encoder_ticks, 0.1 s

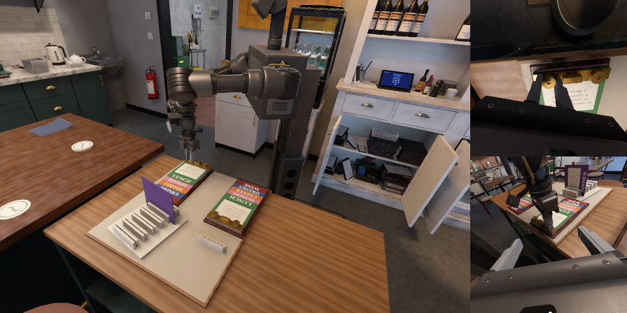R joints 60 35 -78 85 -44 36 -147, 506 -53 1004, -23 91 -36, 96 26 4, 110. L joints 92 6 -126 102 -55 -6 -139, 461 95 910, 0 0 -100, -60 80 0, 24. Torso joints 859. Base. Camera 408 1099 1546, -15 -84 -52, -99 14 6
2726,2443,1158,3014,1549,2454,373,110,3092,2121,609,3213,1428,1976,465,24,859,0,0,2048

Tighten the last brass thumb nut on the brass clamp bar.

2726,2443,1158,3014,1549,2454,373,110,3074,2135,642,3210,1396,1966,666,39,859,0,0,2048
